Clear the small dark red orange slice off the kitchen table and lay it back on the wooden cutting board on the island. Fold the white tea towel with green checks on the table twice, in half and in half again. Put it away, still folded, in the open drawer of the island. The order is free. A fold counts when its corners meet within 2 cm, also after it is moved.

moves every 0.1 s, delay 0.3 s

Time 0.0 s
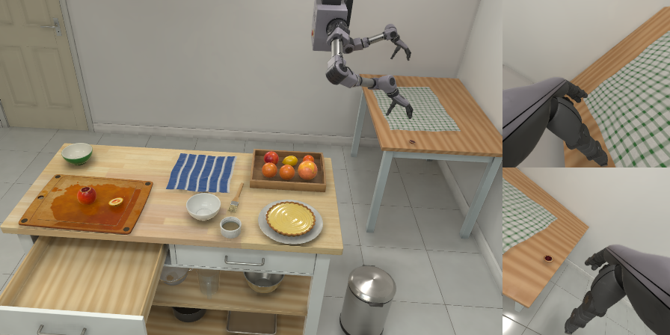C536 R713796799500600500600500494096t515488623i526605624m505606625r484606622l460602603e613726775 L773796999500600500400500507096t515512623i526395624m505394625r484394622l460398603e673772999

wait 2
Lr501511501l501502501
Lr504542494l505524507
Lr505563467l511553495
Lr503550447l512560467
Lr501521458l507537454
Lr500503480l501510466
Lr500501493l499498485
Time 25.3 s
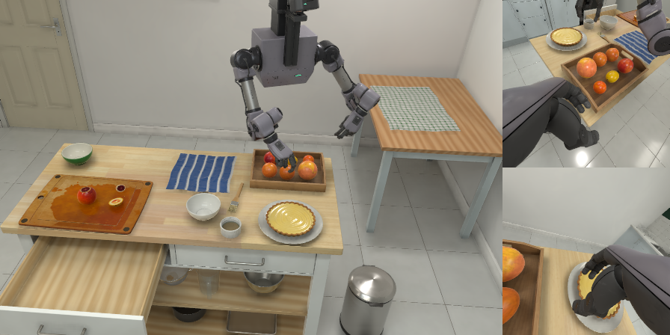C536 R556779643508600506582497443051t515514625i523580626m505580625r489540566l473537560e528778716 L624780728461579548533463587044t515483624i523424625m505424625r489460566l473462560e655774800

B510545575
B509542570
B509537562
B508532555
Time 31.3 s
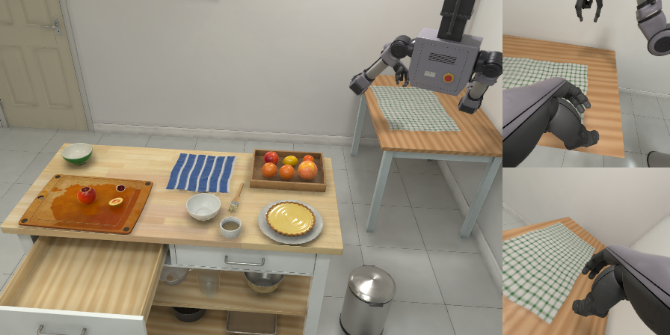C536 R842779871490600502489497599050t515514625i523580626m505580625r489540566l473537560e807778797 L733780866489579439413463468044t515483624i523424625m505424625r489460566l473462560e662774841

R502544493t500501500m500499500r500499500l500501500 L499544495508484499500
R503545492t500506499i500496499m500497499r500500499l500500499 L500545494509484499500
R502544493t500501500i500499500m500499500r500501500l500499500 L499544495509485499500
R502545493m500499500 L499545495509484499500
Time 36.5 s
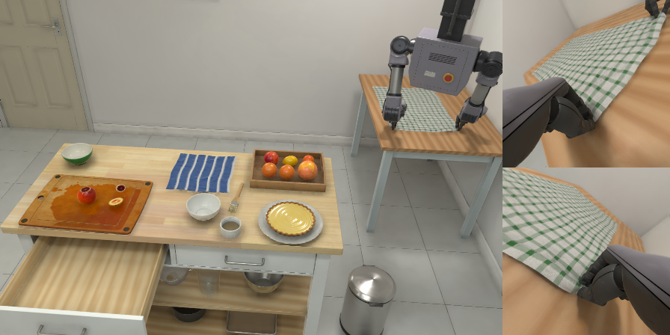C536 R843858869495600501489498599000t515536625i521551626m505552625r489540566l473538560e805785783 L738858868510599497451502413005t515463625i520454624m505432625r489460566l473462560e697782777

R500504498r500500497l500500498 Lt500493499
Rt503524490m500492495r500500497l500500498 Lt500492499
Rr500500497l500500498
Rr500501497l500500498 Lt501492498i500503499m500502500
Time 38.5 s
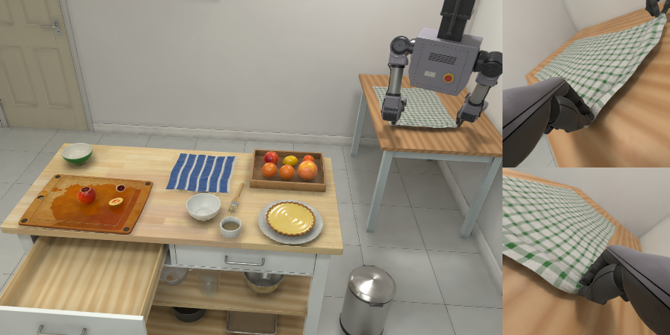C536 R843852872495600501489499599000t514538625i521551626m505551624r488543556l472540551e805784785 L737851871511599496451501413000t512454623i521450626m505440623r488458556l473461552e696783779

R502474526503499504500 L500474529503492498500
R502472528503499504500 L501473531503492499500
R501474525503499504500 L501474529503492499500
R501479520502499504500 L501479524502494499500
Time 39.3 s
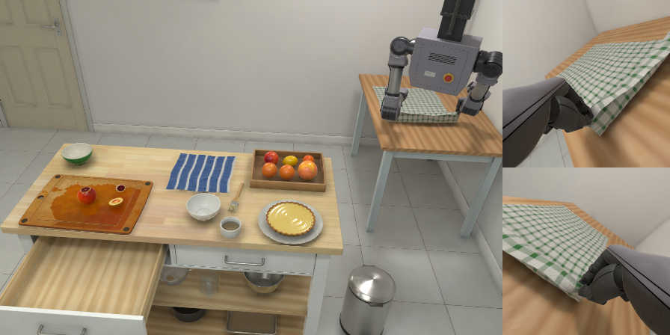C536 R843836887486599506487492599000t514539625i521551626m505550624r488543556l472540551e810778796 L738835889514599504466508406000t512454623i521450625m505440623r488457556l472460550e697786789

hold
R500500500
B502501500
B507504500
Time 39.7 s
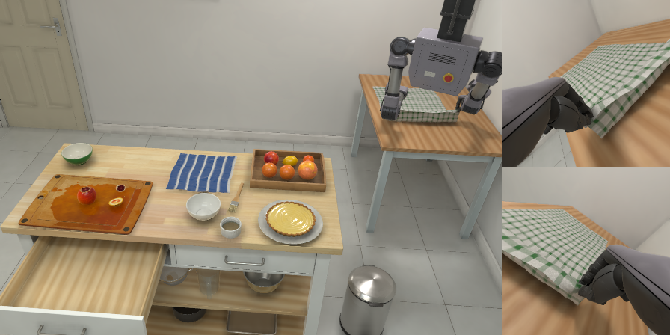C536 R843834889485599507487491599000t514539625i521551626m505550624r488543556l472540551e811778796 L738834890514599505468509406000t512454623i521450625m505440623r488457556l472460550e697786789

B514508500
B523512500
B531515500
B539519499
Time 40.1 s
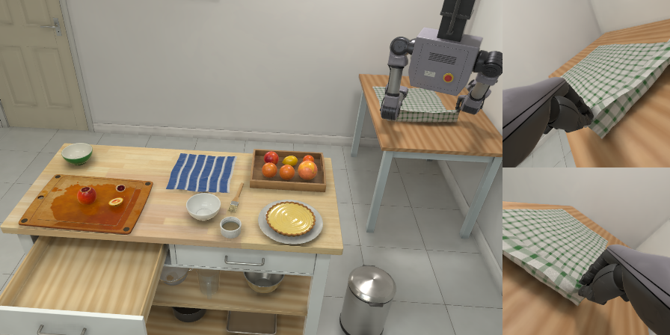C536 R843835890485599507487491599000t514539625i521551626m505550624r488543556l472540551e811778799 L738835892514599505468509406000t512454623i521450625m505440623r488457556l472460550e697786792

B545523499
B550526499
B555528500
B559530500
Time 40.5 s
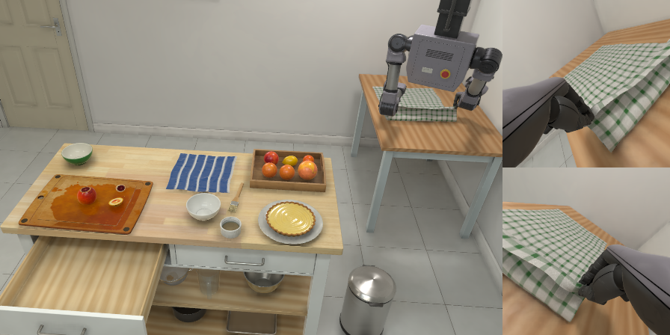C536 R844834905485599507487491599000t514539625i521551626m505550624r488543556l472540551e811778816 L739834907514599505468509406000t512454623i521450625m505440623r488457556l472460550e698786809

B562532500
B564533499
B566534499
B566533499
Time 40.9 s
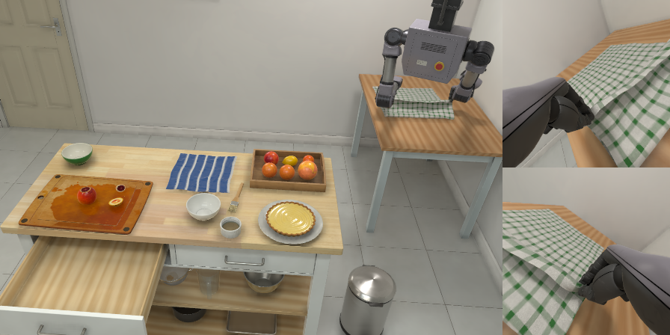C536 R845834931485599507487491599000t514539625i521551626m505550624r488543556l472540551e812778843 L740834933514599505468509406000t512454623i521450625m505440623r488457556l472460550e699786835

B565533500
B564532500
B559530500
B556528499
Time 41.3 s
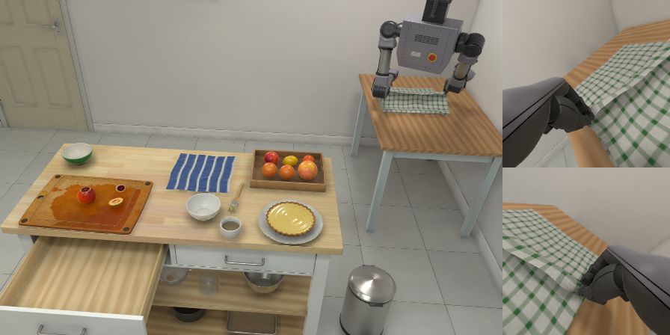C536 R847834961485599507488491599000t514539625i521551626m505550624r488543556l472540551e813778873 L741834964514599505468509406000t512454623i521450625m505440623r488457556l472460550e700786866

B552527499
B546524499
B540521500
B532516500
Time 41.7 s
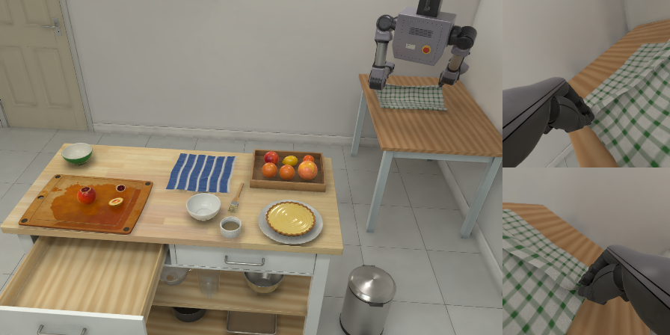C536 R848834989485599507488491599000t514539625i521551626m505550624r488543556l472540551e815778899 L742834991514599505468509406000t512454623i521450625m505440623r488457556l472460550e701786893

B525512500
B517508500
B509505500
hold
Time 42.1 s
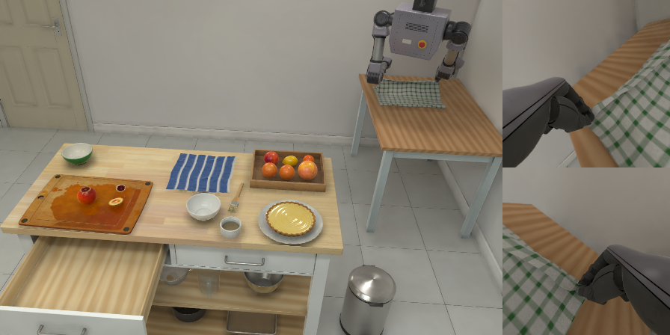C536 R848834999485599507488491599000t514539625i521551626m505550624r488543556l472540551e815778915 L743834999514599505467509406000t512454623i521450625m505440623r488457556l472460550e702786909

hold
hold
hold
hold
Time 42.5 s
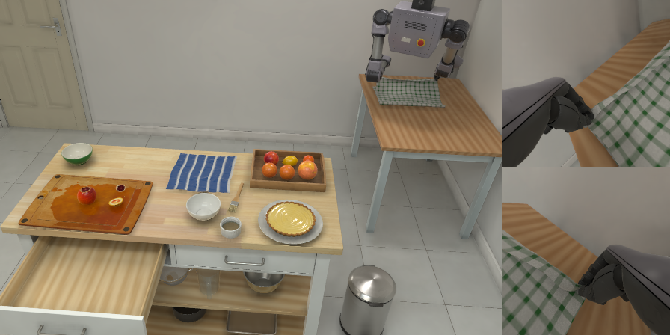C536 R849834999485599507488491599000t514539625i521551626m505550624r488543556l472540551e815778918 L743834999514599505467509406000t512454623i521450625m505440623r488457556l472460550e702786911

hold
hold
R499507503501501498500 L500507503
R499515507501501497500 L499515507499499500500
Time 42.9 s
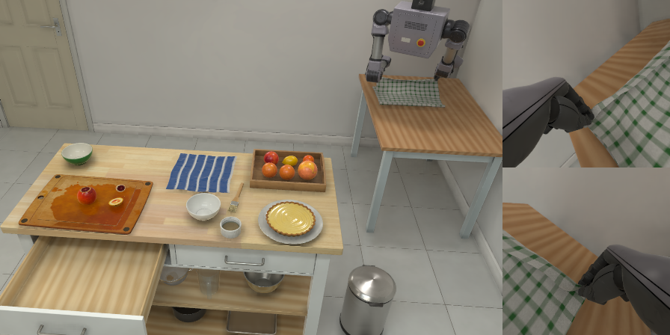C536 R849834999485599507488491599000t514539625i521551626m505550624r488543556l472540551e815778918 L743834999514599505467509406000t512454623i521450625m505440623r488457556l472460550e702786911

R497521510502501496500 L498520510498498501500
R498520511502502495500 L498521510498498501500
R498521511502502494500 L499522510499498501500
R498523511503502494500 L498523510498498501500
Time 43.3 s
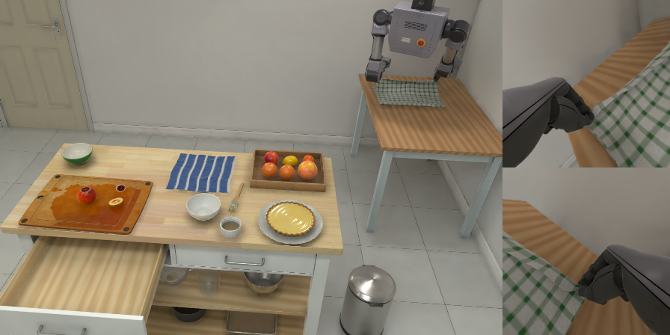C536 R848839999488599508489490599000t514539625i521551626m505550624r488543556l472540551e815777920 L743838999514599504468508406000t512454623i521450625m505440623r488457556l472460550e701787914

R498523511503502494500 L499522510
R498522511503502495500 L499522511499498501500
R498520510502502495500 L498521509499498501500
R499518508502502496500 L499518508
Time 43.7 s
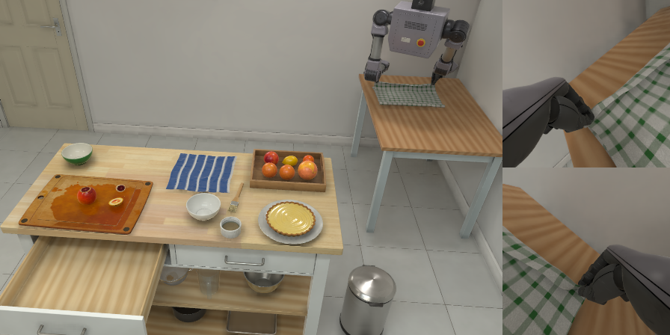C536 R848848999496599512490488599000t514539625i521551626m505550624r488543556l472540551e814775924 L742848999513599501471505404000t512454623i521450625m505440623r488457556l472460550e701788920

R499510505501501497500 L499510505499499500500
hold
hold
L500500499
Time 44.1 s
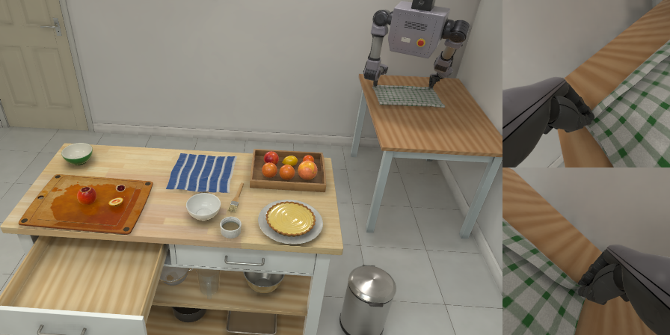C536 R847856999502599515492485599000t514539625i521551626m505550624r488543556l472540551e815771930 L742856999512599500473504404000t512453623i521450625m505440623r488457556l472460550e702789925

hold
hold
hold
hold
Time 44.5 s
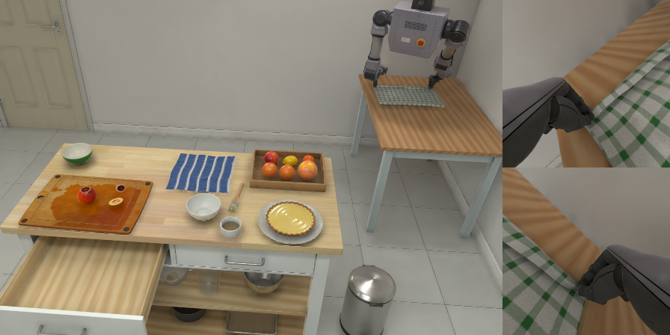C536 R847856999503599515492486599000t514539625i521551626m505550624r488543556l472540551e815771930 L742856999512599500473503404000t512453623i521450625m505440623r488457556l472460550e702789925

hold
R500491494499499501500 L499491494497501499500
R500480486498499503500 L499480486493501497500
R500468475497499504500 L498468477489501495500
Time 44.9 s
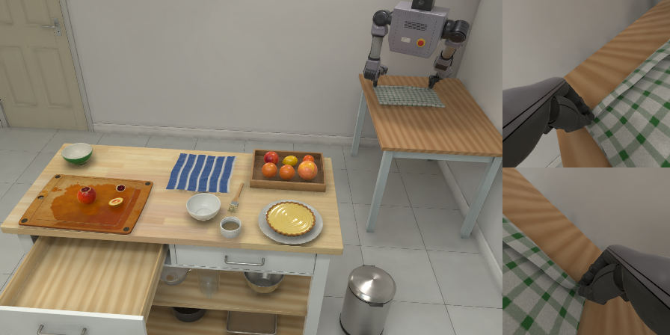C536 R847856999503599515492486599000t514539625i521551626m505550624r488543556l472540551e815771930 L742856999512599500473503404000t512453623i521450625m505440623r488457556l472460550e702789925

R500460469496499505500 L498460471486502494500
R500454467495498505500 L498454468484503494500
R500453466495498506500 L498453468484503493500
R500454466495498506500 L499455468484502493500
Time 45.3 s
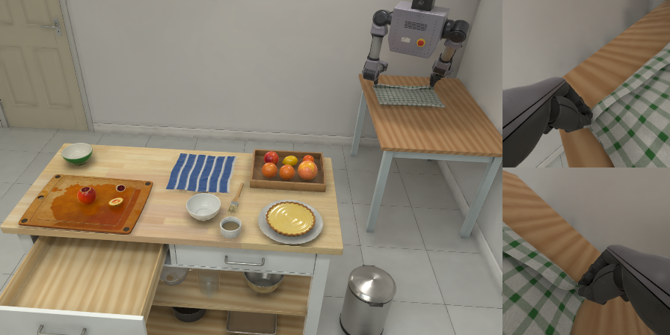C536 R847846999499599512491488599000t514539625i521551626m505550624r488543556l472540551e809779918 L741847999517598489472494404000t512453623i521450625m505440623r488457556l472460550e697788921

R500455465495498506500 L499456467483502494500
R500458467495498505500 L499459468483503494500
R500462468496498504500 L498462470482503495500
R499468472 L498468474481504497500
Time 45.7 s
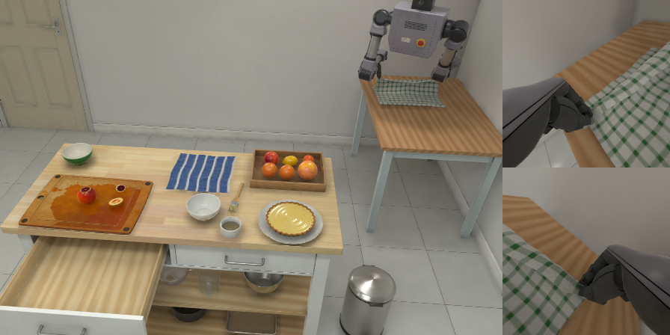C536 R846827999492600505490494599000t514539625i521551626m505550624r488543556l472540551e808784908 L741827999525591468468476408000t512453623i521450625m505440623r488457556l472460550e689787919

R500473475499499502500 L500473478481504498500
R500474477 L500476480480504498500
R500475477 L500477479480504499500
R499476476499500501500 L499477478480505499500
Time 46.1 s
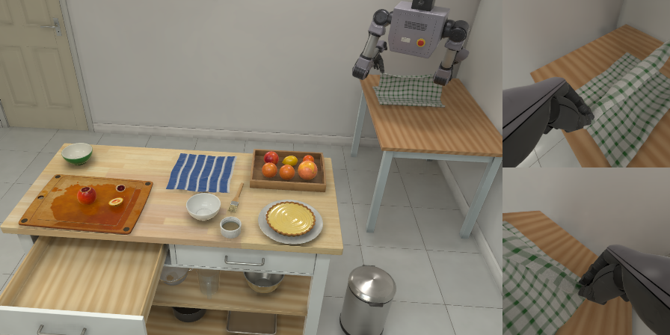C536 R846812986488599501488497599000t514539625i521551626m505550624r488543556l472540551e809786901 L740813988527579445462457418000t512453623i521450625m505440623r488457556l472460550e680785926

R500477476 L500478479480505499500
R500476476499499501500 L500478479480504499500
R499476476 L500478478480504499500
R499476475499500501500 L501478477480504499500
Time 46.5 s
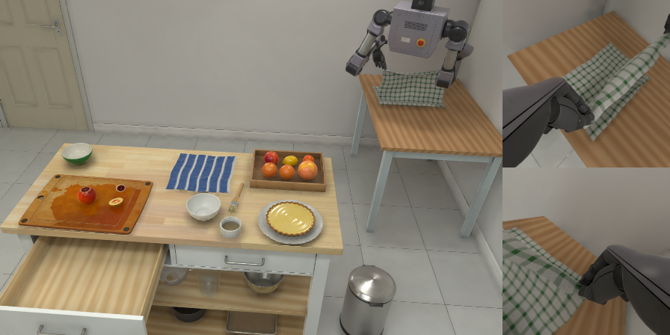C536 R846802976487599501488498599000t514539625i521551626m505550624r488543556l472540551e812787894 L740802978524561425456438435000t511453623i521450625m505440623r488457556l472460550e670782936

R499477476 L500479477480504499500
R500476476 L500479477480504499500
R500478477 L500480479481504499500
R500481480 L501483482484503499500
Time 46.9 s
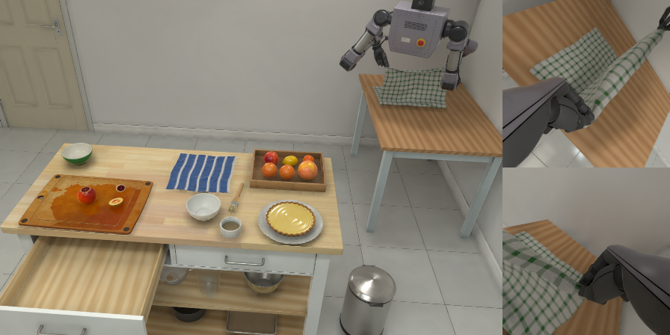C536 R845792966486599500488498599000t514539625i521551626m505550624r488543556l472540551e820787885 L740793968519538410453423457000t511453623i521451625m505440623r488457556l472460550e662777944

R500486485 L501487487488502499500
R499492493 L500493493493501499500
hold
R500500500499500501500
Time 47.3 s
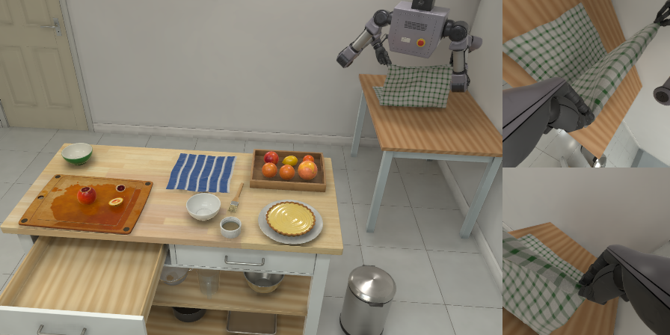C536 R845784958486599500488498599000t514539625i521551626m505550624r488543556l472540551e830784875 L740784959515516402450416479000t511453623i521451625m505440623r488457556l472460550e659775947

hold
hold
hold
hold
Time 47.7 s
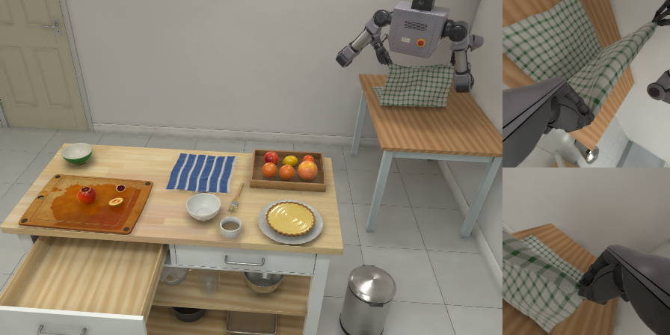C536 R845782956485599499488499599000t514539625i521551626m505550624r488543556l472540551e832784874 L739783958514512402449416483000t511453623i521451625m505440623r488457556l472460550e659775947

hold
hold
hold
hold
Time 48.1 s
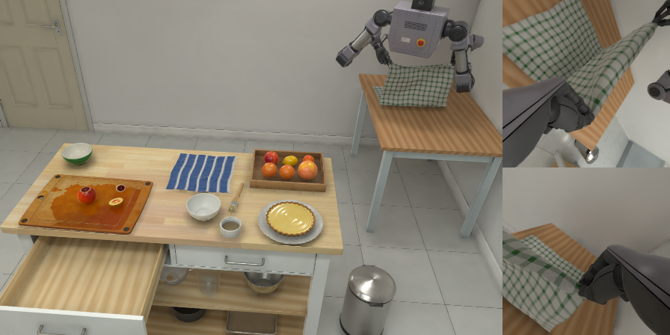C536 R845782956485599499488499599000t514539625i521551626m505550624r488543556l472540551e832784874 L739783958514512402449416483000t511453623i521451625m505440623r488457556l472460550e659775947

hold
hold
hold
hold
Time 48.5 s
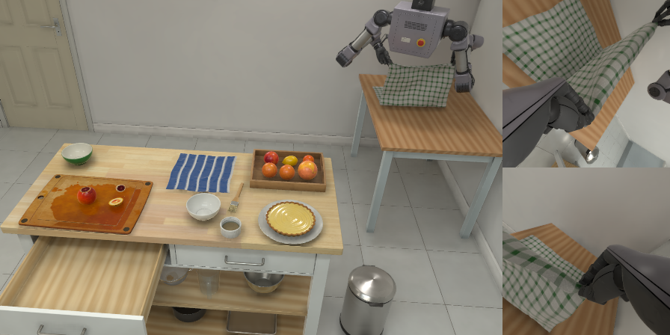C536 R845782956485599499488499599000t514539625i521551626m505550624r488543556l472540551e832784874 L739783958514512402449416483000t511453623i521451625m505440623r488457556l472460550e659775947

hold
hold
hold
hold
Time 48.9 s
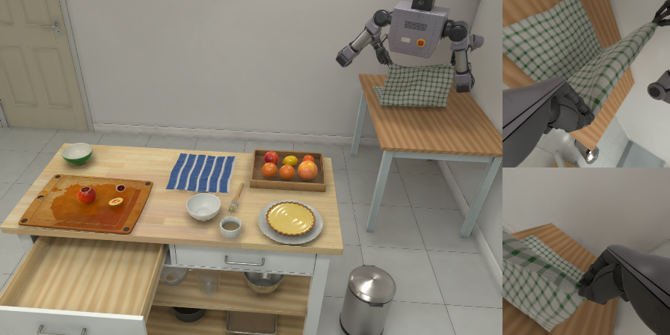C536 R845782956485599499488499599000t514539625i521551626m505550624r488543556l472540551e832784874 L739783958514512402449416483000t511453623i521451625m505440623r488457556l472460550e659775947

R500503493498499501500 L500503492497499501500
R500507486494499502500 L499507484493497503500
R501512479491499503500 L499513478490496504500
R500515482492499503500 L498517480492495503500
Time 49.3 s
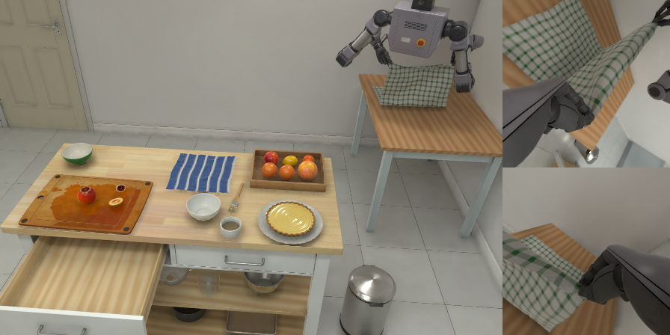C536 R845782956485599499488499599000t514539625i521551626m505550624r488543556l472540551e833783873 L739783958514512402449416483000t511453623i521451625m505440623r488457556l472460550e659775946

R500519490498499501500 L499520490501496502500
R499522498505500498500 L499520499510497500500
R499521503508501497500 L500518505513498499500
R499517504507501498500 L500515505511498499500
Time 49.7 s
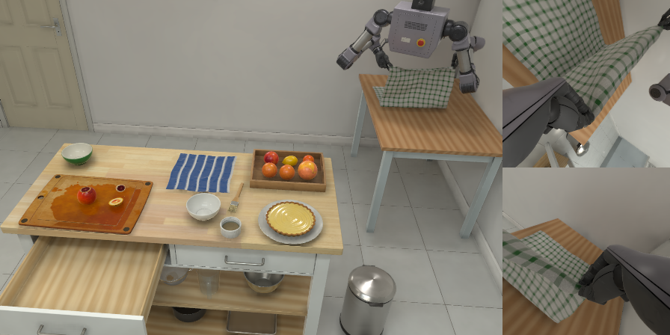C536 R845788949482598489486509599000t514539625i521551626m505550624r488543556l472540551e836781865 L739788950520501402454412489000t511453623i521451625m505440623r488457556l472460550e659776935

R500509503 L500509503
R501503502
L500500501501500500500
hold
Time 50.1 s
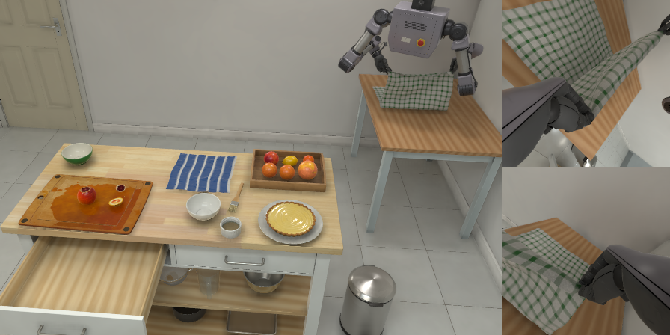C536 R845795950484599497487500599000t514539625i521551626m505550624r488543556l472540551e829783860 L739796952523516404454415475000t511453623i521451625m505440623r488457556l472460550e661778930

hold
hold
hold
hold
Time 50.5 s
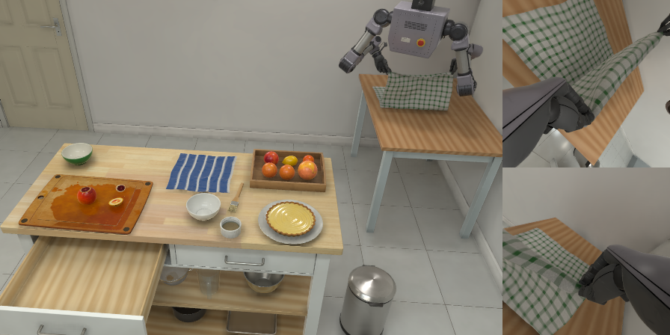C536 R845796950484599498487500599000t514539625i521551626m505550624r488543556l472540551e829783860 L739796952523517404454415474000t511453623i521451625m505440623r488457556l472460550e661778930

hold
hold
hold
hold
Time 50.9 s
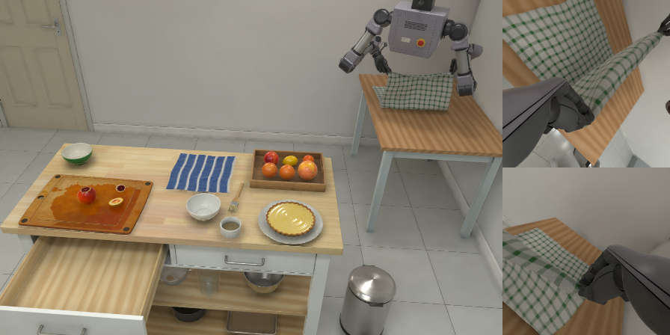C536 R845796950484599498487500599000t514539625i521551626m505550624r488543556l472540551e829783860 L739796952523517404454415474000t511453623i521451625m505440623r488457556l472460550e661778930

R500504505 L500504504504500500500
R500509510 L500508509508499501500
R500515517501501500500 L500513515513498502500
R501519520 L500516519517498502500
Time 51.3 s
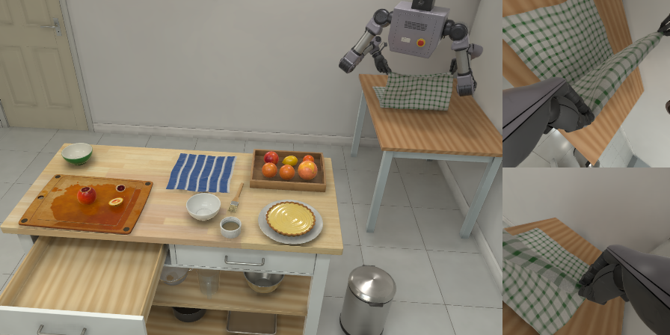C536 R845796950485599498487500599000t514539625i521551626m505550624r488543556l472540551e828783861 L739796952523517404454415473000t511453623i521451625m505440623r488457556l472460550e662778930

R501521522 L501518520519498502500
R501520522 L501518520519498502500
R501520522 L500518519519498502500
R500521521 L500518519519498502500
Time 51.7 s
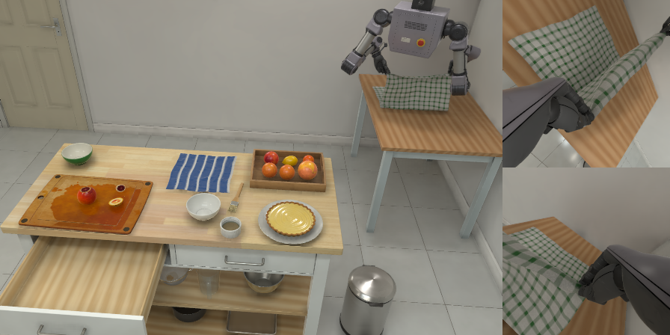C536 R845802957484599499488499599000t514539625i521551626m505550624r488543556l472540551e820787872 L739803959525536410456421456000t511453623i521451625m505440623r488457556l472460550e668781925

R500521522 L500519519520498502500
R500520521 L501519519520498502500
R501520521501500499500 L500519518519498502500
R501521521 L500519518519498503500
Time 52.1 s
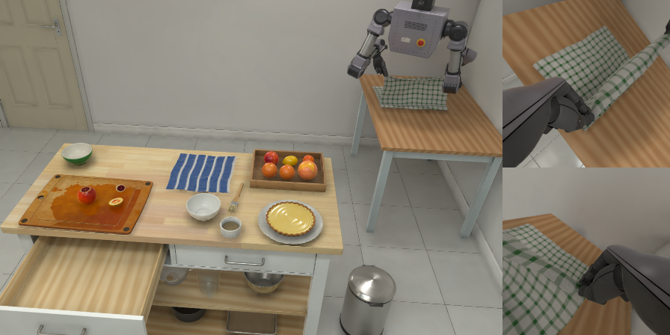C536 R845811966484599498488500599000t514539625i521551626m505550624r488543556l472540551e813788882 L740811967526559424460435436000t511453623i521451625m505440623r488457556l472460550e678784917

R501523524 L500521521520498503500
R501524525 L501524523519498504500
R501527528 L501527525519498505500
R500529530 L501529527519498505500
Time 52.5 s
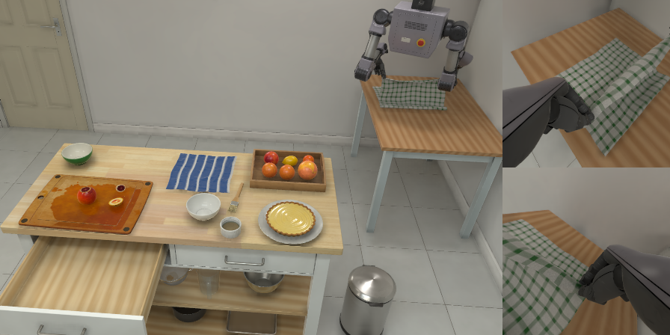C536 R846820975485599499487499599000t514539625i521551626m505550624r488543556l472540551e810788891 L740820976526578443463453420000t511453623i521451625m505440623r488457556l472460550e688784909

R501529529 L502529526519498505500
R501529528 L502528526519497505500
R501528527 L502527524519497505500
R501525525 L502526523518497505500
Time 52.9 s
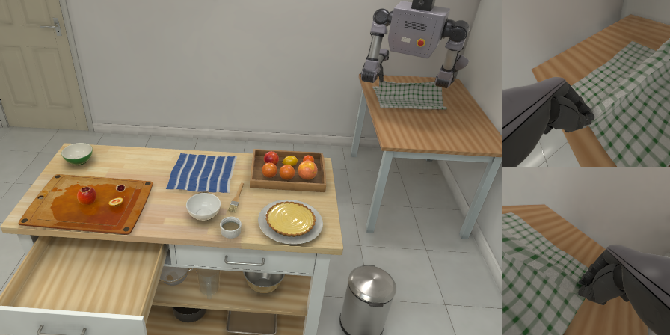C536 R846831987485599499487499599000t514539625i521551626m505550624r488543556l472540551e810785901 L740831987522591465468473409000t511453623i521451625m505440623r488457556l472460550e695784905

R500526526 L501528524515498504500
R501528527 L501529526510499502500
R501525525 L501526525
R501520520 L501520521502499500500
